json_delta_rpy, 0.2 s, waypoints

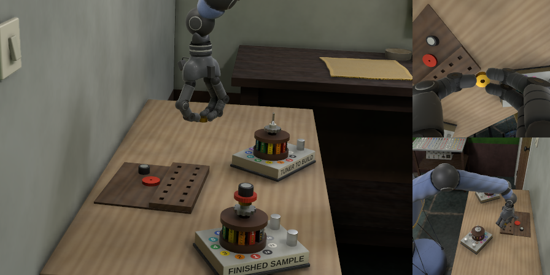R 840 -166 140, -5 6 -100, -74 -67 0, 16, tips 0 -20 158, 15 18 160, -15 19 160. Base. Camera 789 1602 718, 2 -94 -33, -100 -3 4

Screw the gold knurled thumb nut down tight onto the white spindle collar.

{"arm": {"position": {"x": -32.2, "y": -5.1, "z": 13.1}, "rotation": {"roll": 0.2, "pitch": 0.5, "yaw": 23.4}, "grip": 0.00, "thumb": {"thumb_x": 0.0, "thumb_y": 5.9, "thumb_z": -2.9}, "index": {"index_x": 0.0, "index_y": -5.9, "index_z": -2.9}, "middle": {"middle_x": 0.0, "middle_y": -7.3, "middle_z": -3.6}}, "base": {"forward": -0.1, "left": -0.1, "turn_left": 0.0}}
